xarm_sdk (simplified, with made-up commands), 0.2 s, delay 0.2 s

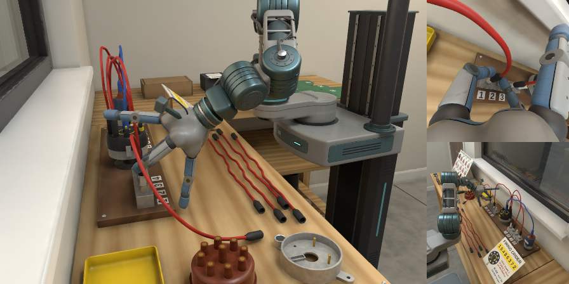R 659 265 975, 72 -33 -62, -47 -88 -8, 15, tips 0 -19 158, 120 0 142, 0 16 157, -119 0 142. Base. Camera 755 963 1283, -32 -88 -36, -94 34 -2
arm.set_servo_cartesian([659.2, 265.2, 975.0, -172.8, -51.6, -33.8])
arm.set_gripper_position(82)
arm.move_thumb(0.0, -18.9, 157.7)
arm.move_index(119.5, 0.0, 142.2)
arm.move_middle(0.0, 15.6, 157.4)
arm.move_ring(-119.2, 0.0, 142.2)
base.move(0.0, 0.0, 0.0)

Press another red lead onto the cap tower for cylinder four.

arm.set_servo_cartesian([659.3, 265.5, 974.9, -172.7, -51.6, -33.8])
arm.set_gripper_position(0)
arm.move_thumb(0.0, -4.6, 150.4)
arm.move_index(120.5, 0.0, 140.6)
arm.move_middle(0.0, -4.6, 145.9)
arm.move_ring(-120.6, 0.0, 141.0)
